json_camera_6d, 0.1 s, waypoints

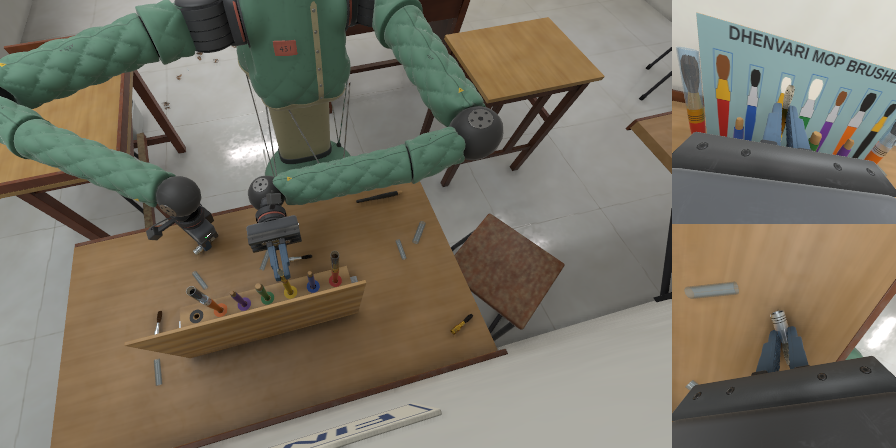R -358 54 865, -8 54 83, -78 -56 29, 12. L -112 103 662, 26 84 -48, -97 23 -12, 8. Base. Camera 807, 0 -45 -89
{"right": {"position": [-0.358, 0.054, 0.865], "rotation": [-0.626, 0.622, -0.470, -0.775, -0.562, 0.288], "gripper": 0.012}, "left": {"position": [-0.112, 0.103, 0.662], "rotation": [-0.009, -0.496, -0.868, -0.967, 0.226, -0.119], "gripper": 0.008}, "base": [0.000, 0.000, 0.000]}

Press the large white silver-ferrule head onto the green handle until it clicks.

{"right": {"position": [-0.358, 0.054, 0.864], "rotation": [-0.624, 0.616, -0.482, -0.777, -0.557, 0.293], "gripper": 0.000}, "left": {"position": [-0.112, 0.109, 0.675], "rotation": [-0.016, -0.477, -0.879, -0.967, 0.232, -0.108], "gripper": 0.000}, "base": [0.000, 0.000, 0.001]}
